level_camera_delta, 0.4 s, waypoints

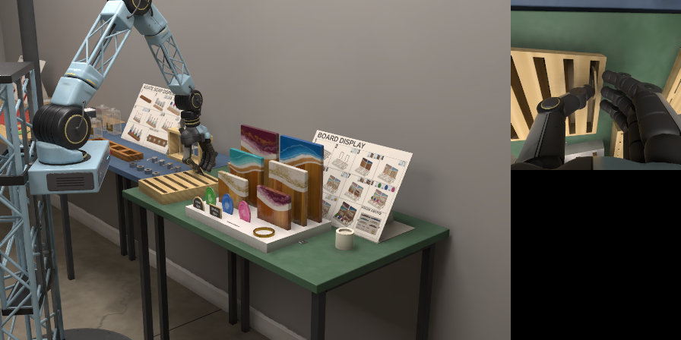R -222 743 2494, 13 99 8, 80 -15 58, 12, tips 0 -16 176, 30 19 178, 0 19 178, -30 19 178. Base. Camera 812, 0 29 96, 100 0 0

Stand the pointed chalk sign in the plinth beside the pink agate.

R501501502499499504501t500500500i500500500m500500500r500500500 B500500500
